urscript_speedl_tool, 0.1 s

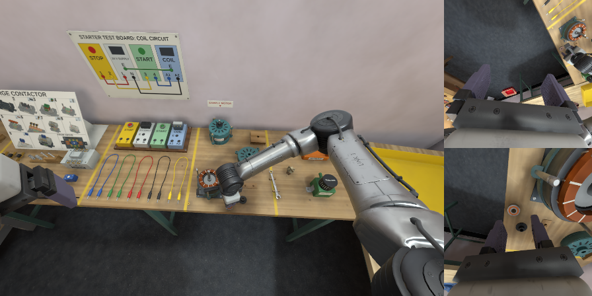R 23 678 247, 0 100 0, -32 0 95, 46. L -288 269 71, 0 100 0, 80 0 60, 94. Base. Camera 762, 0 81 59, 100 0 0

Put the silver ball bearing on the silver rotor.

speedl(in_tool([-0.015, -0.033, 0.116, 0.00, 0.00, 0.00]), a=5) # right
rq_move(129) # right
speedl(in_tool([0.000, 0.000, 0.000, 0.00, 0.00, 0.00]), a=5) # left
rq_move(0) # left
set_base([0.000, 0.000, 0.00])
